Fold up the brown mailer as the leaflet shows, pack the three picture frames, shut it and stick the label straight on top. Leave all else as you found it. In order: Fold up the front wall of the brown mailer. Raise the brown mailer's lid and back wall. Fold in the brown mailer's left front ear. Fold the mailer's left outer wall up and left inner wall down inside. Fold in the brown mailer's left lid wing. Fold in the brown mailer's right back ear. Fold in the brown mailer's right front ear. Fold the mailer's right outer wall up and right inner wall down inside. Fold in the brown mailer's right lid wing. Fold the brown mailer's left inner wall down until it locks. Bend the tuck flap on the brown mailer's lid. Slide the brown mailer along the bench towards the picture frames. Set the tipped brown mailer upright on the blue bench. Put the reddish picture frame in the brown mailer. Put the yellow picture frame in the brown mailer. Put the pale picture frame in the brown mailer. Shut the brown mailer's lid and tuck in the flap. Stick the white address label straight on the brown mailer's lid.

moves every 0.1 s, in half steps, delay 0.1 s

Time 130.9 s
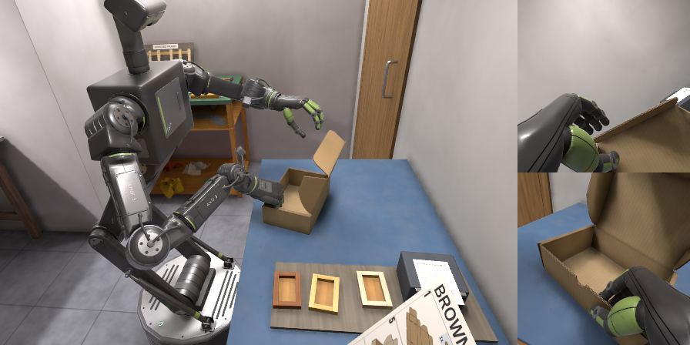C532 R502662461503591542600499496000t524543622i522555626m503548624r488547622l475549609e429630381 L533605471548580464425559529039t515480624i522426626m505426625r488425622l473423610e493610566

R501504488l500499500 B506466524
B508457530
B509449535
B511443539
B512440542
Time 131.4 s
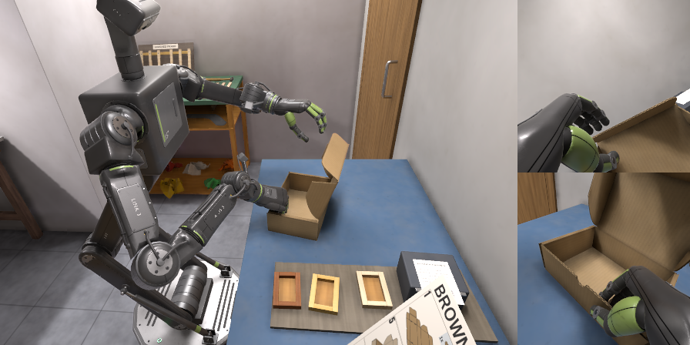C532 R504662451500590543600498505000t524543622i522555626m503548624r488547622l474548609e439630364 L535605463551580469422559522039t515480624i522426626m505426625r488425622l473423610e486610554

B512440542
Ri497476488l501501500 B511443540
B510447537
B509454533
B507463526
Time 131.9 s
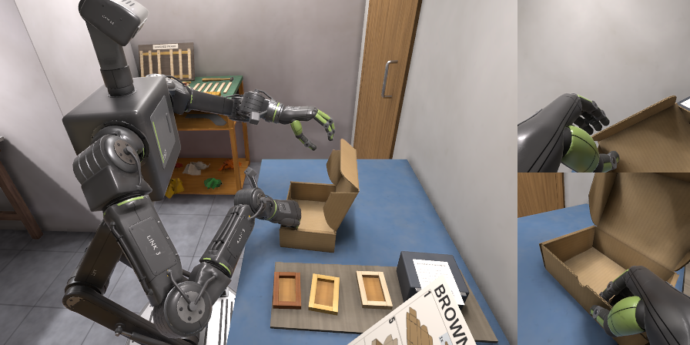C532 R510662434493590542598498520000t524543622i521555626m503548624r488547622l475549609e459630340 L539605451555580477420559510039t515480624i522426626m505426625r488425622l473423610e476610535

B505473518
B503485510
hold
hold
Rl497500500
